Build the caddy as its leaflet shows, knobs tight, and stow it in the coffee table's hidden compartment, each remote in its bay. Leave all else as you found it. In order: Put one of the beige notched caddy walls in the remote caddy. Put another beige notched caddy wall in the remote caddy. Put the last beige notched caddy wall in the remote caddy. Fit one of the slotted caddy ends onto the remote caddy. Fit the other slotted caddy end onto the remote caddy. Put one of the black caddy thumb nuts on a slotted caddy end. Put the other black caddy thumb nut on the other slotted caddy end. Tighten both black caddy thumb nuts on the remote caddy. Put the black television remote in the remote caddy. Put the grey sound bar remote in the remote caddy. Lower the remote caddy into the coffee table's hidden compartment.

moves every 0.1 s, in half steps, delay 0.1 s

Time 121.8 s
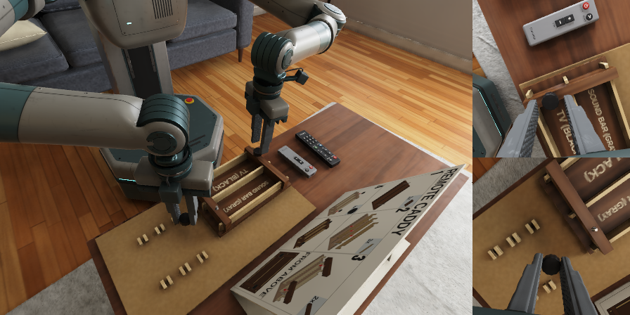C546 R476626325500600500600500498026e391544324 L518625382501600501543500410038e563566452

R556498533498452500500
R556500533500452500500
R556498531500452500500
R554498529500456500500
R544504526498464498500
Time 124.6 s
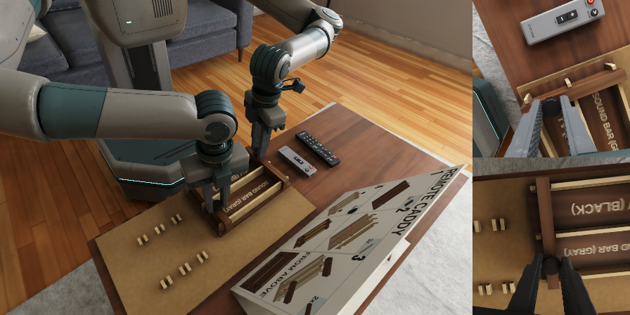C546 R490632336500600501591500542026e407548327 L518631382500600500543500410027e563569454

R500500502500524500500 L500498500500524500500
R500500502500566500500 L500500500500566500500
R500500502500608500500 L500500500500608500500
R500500502500634500500 L498500502500634500500
R500500502500644500500e498506500 L498500502502644500500
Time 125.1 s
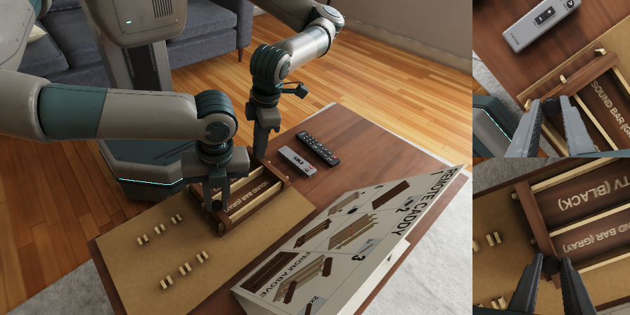C546 R490632336500600500600500508026e407549327 L518631382500600500510500400027e563568454

R500500502500648500500 L498500502502646500500
R498500502500648500500 L498500502502648500500
R498500502500648500500 L498500502502648500500e504470492
R498500502500648500500 L500500504502650500500
R498500502500650500500 L500500504502650500500
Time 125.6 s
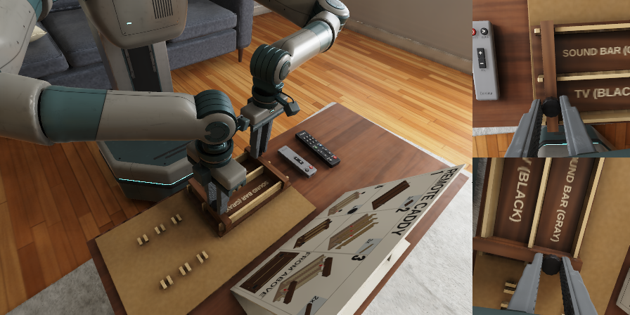C546 R490632336500600500554500416026e406550327 L517631382500600500416500445027e565561453

R498500502500650500500 L500500504502650498500
R498500502500650500500 L500500504500648498500
R498500502500648500500 L500500504500648498500
R498500502500648500500 L502500504500648498500
R498500502500650500500 L502498504502650498500
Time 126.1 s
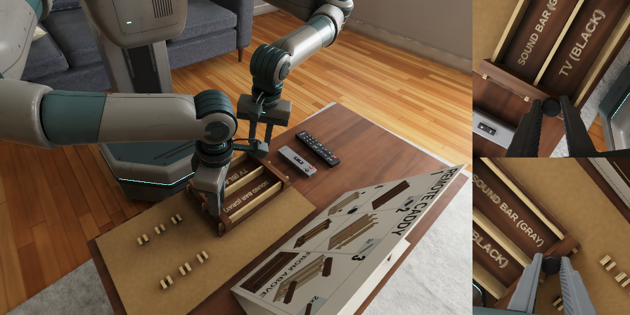C546 R490632336500600500458500409026e406553328 L517632382499600499409500541027e565557452

R498500504500650500500 L502500504502650498500
R498500504500650500500 L502500504500650498500
R498500504500648500500 L504500504500648498500e502474494
R498500504500648500500 L504500502500648498500
R498500504500648500500e502516504 L504500502500648498500
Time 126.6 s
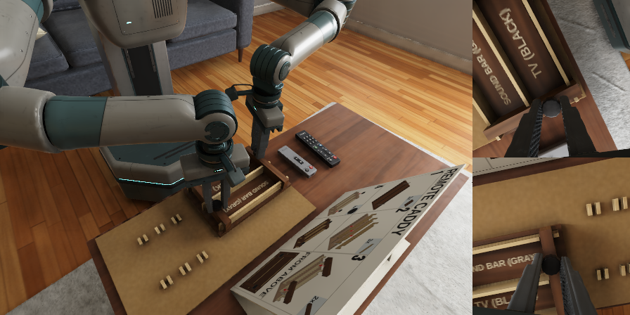C546 R490632336500600499403500477026e405556328 L517632382499600500476500597027e566554451

R500500504500650500500 L504498502500648498500
R500500504500650500500 L504500502500650498500
R500500504500626500500 L504500500498626498500
R500500504500582500500 L504498500498582498500
hold
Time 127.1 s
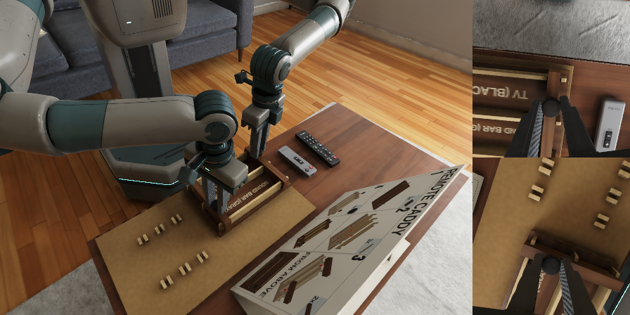C546 R489632336499600500425500566026e405559329 L517632382499600501565500576027e566549450

hold
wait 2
R502500504500500500500
hold
hold
R502500504500498500510 L502498500500500498510
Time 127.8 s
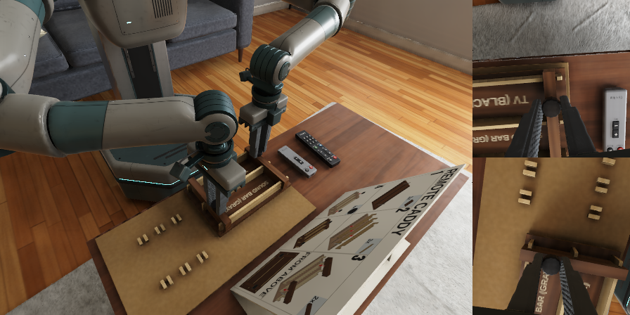C546 R489632336499600500433500574026e405560329 L517632382499600500573500568027e566549450

L502498500500500498509
hold
R498496500 L500498500
R498496500500476498500 L500498500498476500500
R498496500500434500500 L500498500498432500500
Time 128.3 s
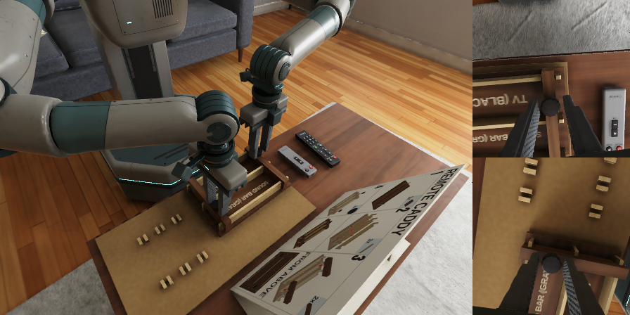C546 R490632336499600500432499574036e406560329 L518632382500600500573500568036e566549450

R500498500500394500500 L500498502500392500500
R500498500500368500500 L500498502500366500500
R500500502500356500500 L500498500500356500500
R498498502500352500500 L500498500498352500500e498518502
R498498502500350500500 L500500502500352500500
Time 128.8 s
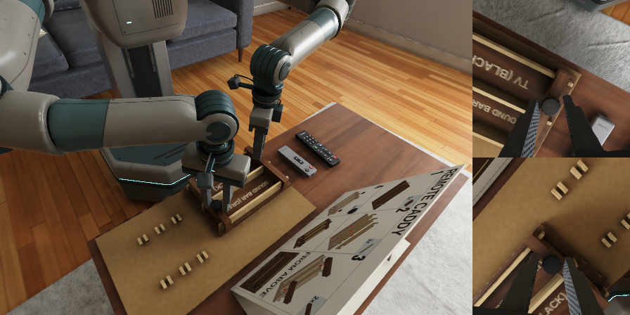C546 R490632336499600500402499519036e406558329 L518632382500600500518500598036e566551451

R500498500500352498500e502478496 L498500502498352500500
R500498500500352498500 L498498500498352500500
R498498500500352500500 L500498500500350500500
R500496500500350500500 L500498502500350500500
R500498502500350500500 L500498500500350500500
